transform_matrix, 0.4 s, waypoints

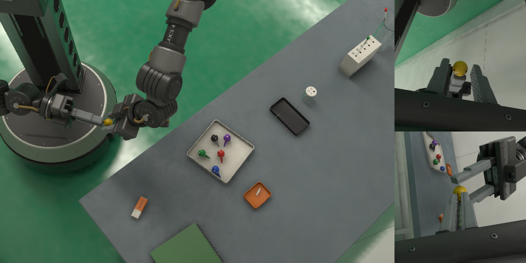R 421 372 143, 17 98 -11, 6 10 99, 5. L 423 404 146, -11 -65 -75, 99 -17 0, 35. Camera 928 605 1246, -42 3 -91, -7 100 7
right matrix: -0.984 0.060 0.167 0.421 0.172 0.100 0.980 0.372 0.043 0.993 -0.109 0.143; gripper: 0.005
left matrix: 0.128 0.985 -0.113 0.423 0.739 -0.171 -0.652 0.404 -0.661 0.000 -0.750 0.146; gripper: 0.035

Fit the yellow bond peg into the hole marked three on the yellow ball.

right matrix: -0.984 0.058 0.167 0.421 0.172 0.099 0.980 0.373 0.041 0.993 -0.108 0.143; gripper: 0.000
left matrix: 0.128 0.985 -0.113 0.423 0.739 -0.171 -0.651 0.404 -0.661 0.000 -0.750 0.146; gripper: 0.000
